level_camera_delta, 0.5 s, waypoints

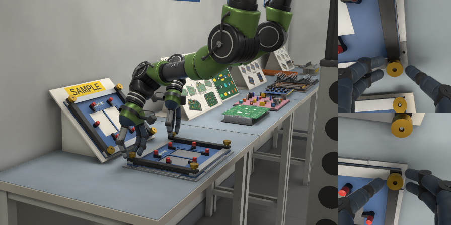R 21 426 1583, -1 100 1, 25 -1 97, 32, tips 0 -25 145, 12 24 146, -12 24 146. L -103 427 1335, 0 100 2, -63 1 -78, 32, tips 0 25 145, 12 -24 147, -12 -24 147. Base. Camera 468, 1 22 98, 100 -3 0

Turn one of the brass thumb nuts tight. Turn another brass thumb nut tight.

R501500499500345499501t500500500i500501500m500500500 L500499499498345499501t500501500m500500500 B500500500
